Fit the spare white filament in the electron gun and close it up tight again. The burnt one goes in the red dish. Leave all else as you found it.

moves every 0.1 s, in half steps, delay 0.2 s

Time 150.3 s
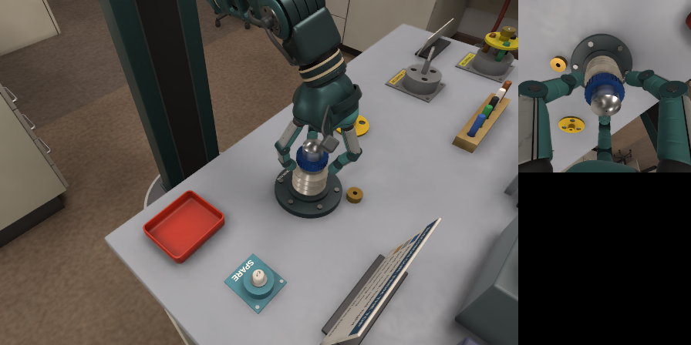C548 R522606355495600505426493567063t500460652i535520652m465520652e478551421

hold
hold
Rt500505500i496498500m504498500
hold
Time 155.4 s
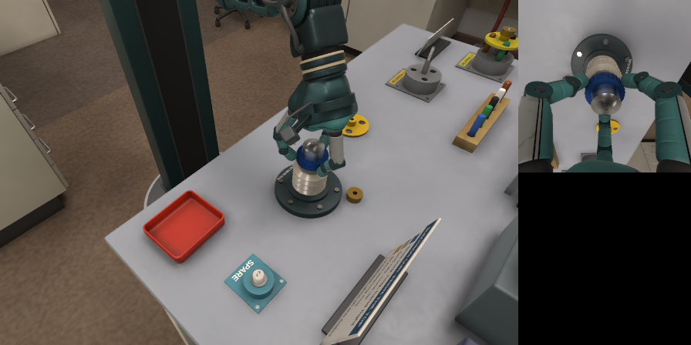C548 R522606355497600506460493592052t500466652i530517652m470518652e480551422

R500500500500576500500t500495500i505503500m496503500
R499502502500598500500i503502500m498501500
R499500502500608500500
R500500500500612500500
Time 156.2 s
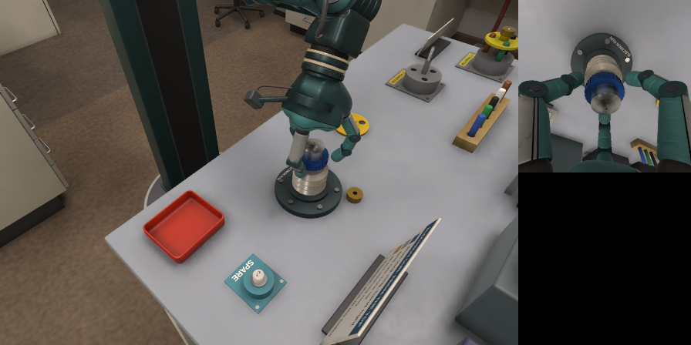C548 R522606355505600505563493577062t500460653i534520652m466520652e489545417

R500500500500612500500
R500498500502612501500
R500498500502610501500
R500498500500610500500
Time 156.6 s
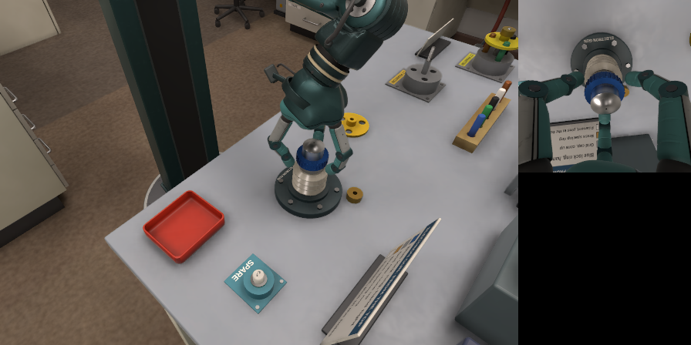C548 R522606355508600499600492499062t500460653i534520652m466520652e496533405

R500500500500610500500
R498500499500612500500
R498500499500612500500
R500500500500612500500
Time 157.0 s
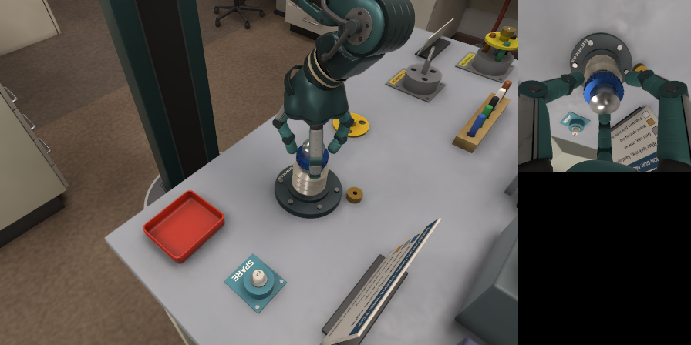C548 R522606355506600495576492436062t500460653i534520652m466520652e497525398

R500500500500612500500
R500500500501612498500
R499500502501610498500
R500500500500610500500
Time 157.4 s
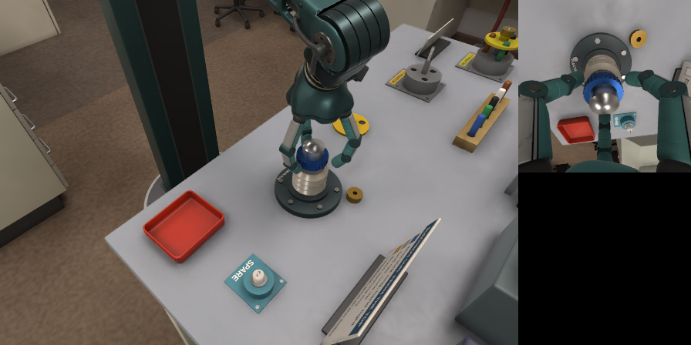C548 R522606355500600492507492401062t500460653i534520652m466520652e492527396

R500500500500612500500
R500502500500612500500
R500502500500612500500
R500500500500612500500
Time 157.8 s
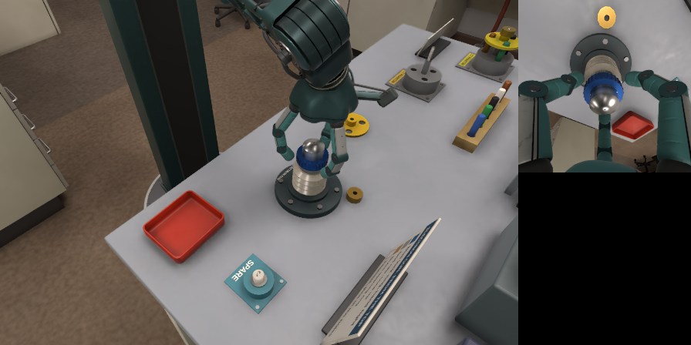C548 R522606355494600495427492432062t500460653i534520652m466520652e482540405

R499500502498610499500
R499502502498610499500
R499502502500612500500
R500500500500608500500
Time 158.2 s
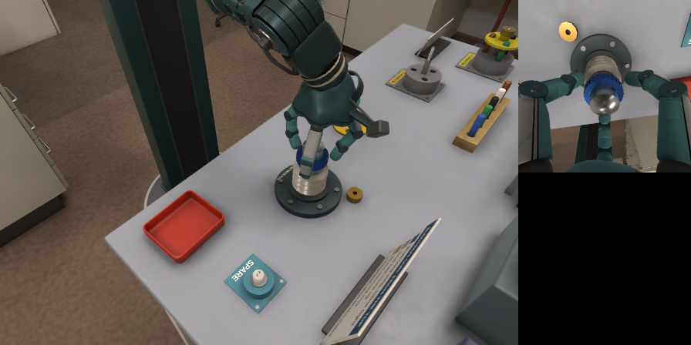C548 R522606355493600500400492504062t500460653i534520652m466520652e478548415

R503500499498590499500
R503500499498566499500
R500500500500536500500
hold
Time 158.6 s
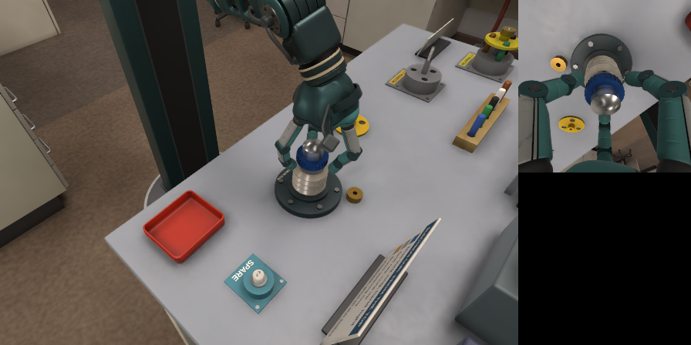C548 R522606355495600505423493563062t500460653i534520652m466520652e478551420

hold
hold
Rt500505500i496498500m504498500
R501500503
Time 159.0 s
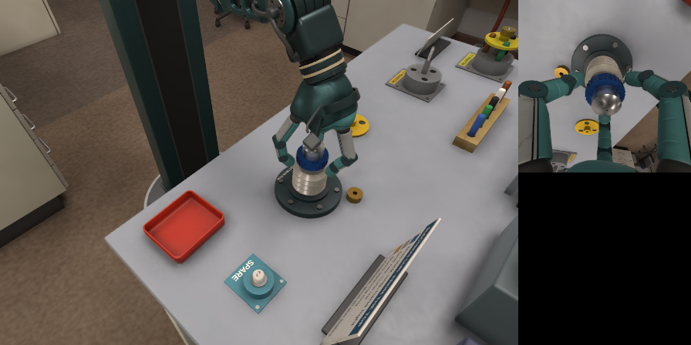C548 R522606355496600505434493574062t500460653i534520652m466520652e479551421

R501500503500498500500t500505500i496498500m504498500
Rt500505500i496498500m504498500
R500500500500498500500t500505500i496498500m504498500
R498500499500494500500t500505500i496498500m501500500
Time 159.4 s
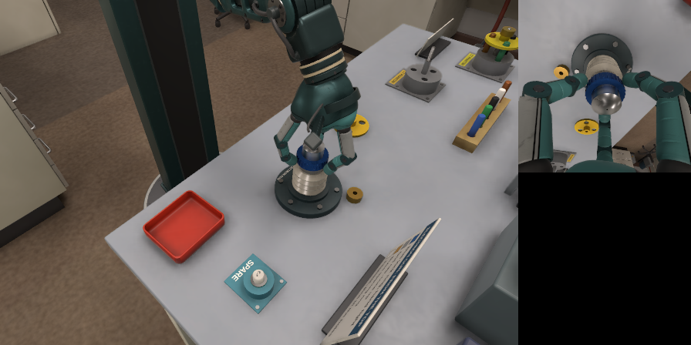C548 R522606355495600505433493574053t500466653i530518652m470518652e479551421

R500500500500476500500t500506498i493496498m507496498
R500500500500454500500t500512496i485491494m516491494
R499500502500426500500t500517493i479488490m522487490
R497500501500402500500i479488491
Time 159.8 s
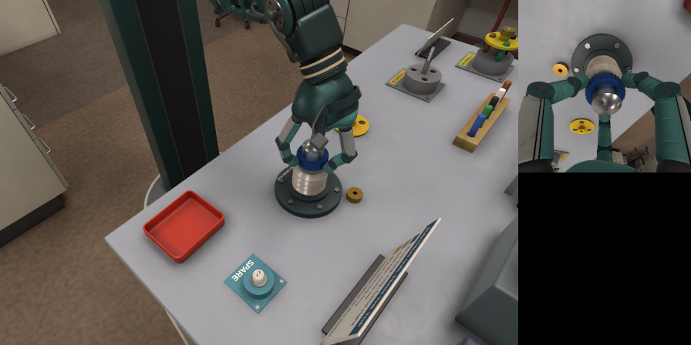C548 R522606355494600504422493562049t500468653i529517653m471517652e478551420

R497500501502390501500m521488491
R498498499502388501500
R498498499500388500500
R498498499501388498500
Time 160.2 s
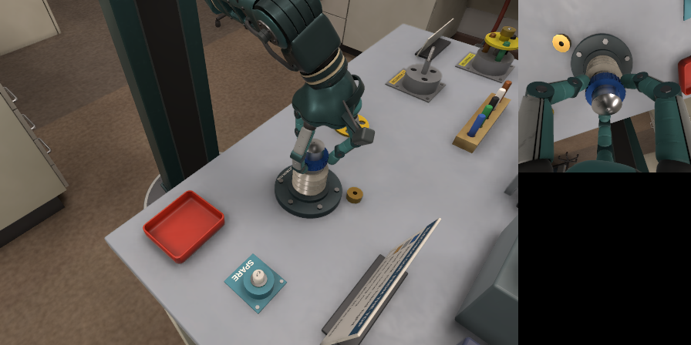C548 R522606355492600500400492504048t500469652i528516652m471517652e478549416

R498498499502388501500
R499498497502388501500
R499498497500388500500
R499498497500388500500
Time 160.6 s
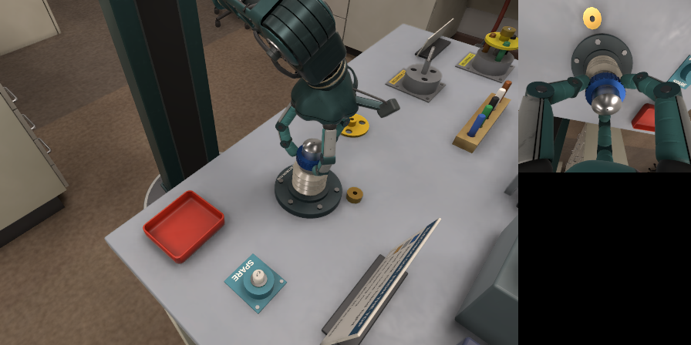C548 R522606356495600494434493425048t500469652i528516652m471517652e484538404

R499498497499388502500
R500498496499388502500
R500498496499388502500
R500498496499388502500
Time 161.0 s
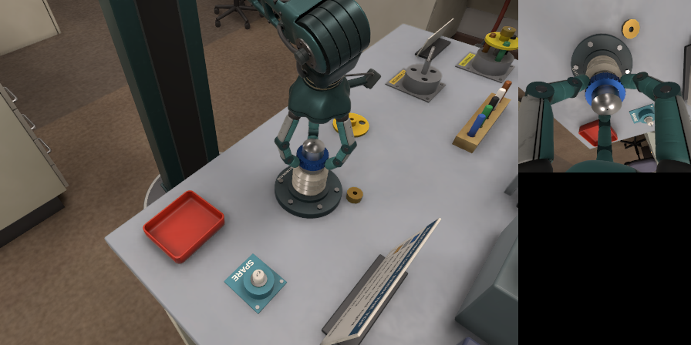C548 R522606356501600493507492401048t500469652i528516652m471517652e491528397

R500498496499386502500
R502498496499388502500
R502498496497388501500
R502498496497388501500
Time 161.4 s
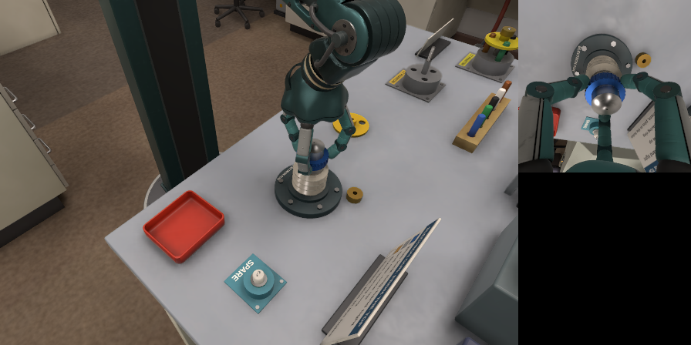C548 R522606355506600496576493435048t500469652i528516652m471516652e497525398

R502498496497388501500
R503498497497388501500
R503498497497386501500
R503498497498386499500
